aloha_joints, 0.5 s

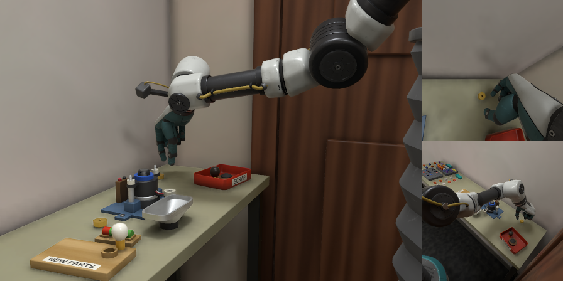R joints 23 33 51 0 -55 55, 465 -616 57, 0 0 -100, 46 -89 0, 19, tips 15 23 124, 15 70 125, 6 43 74, -10 40 66, -22 39 60. Torso joints 452. Base. Camera 369 384 284, -1 -98 -18, -100 1 0
[0.406, 0.573, 0.896, 0.007, -0.957, 0.956, 0.19, 0.015, 0.023, 0.124, 0.015, 0.070, 0.125, 0.006, 0.043, 0.074, -0.010, 0.040, 0.066, -0.022, 0.039, 0.060, 0.452, 0.000, 0.000, 0.000]

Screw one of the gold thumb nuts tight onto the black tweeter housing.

[0.375, 0.579, 0.949, 0.010, -0.982, 0.970, 0.19, 0.015, 0.023, 0.124, 0.016, 0.070, 0.126, 0.006, 0.043, 0.075, -0.010, 0.040, 0.066, -0.021, 0.039, 0.060, 0.452, 0.020, -0.013, 0.000]
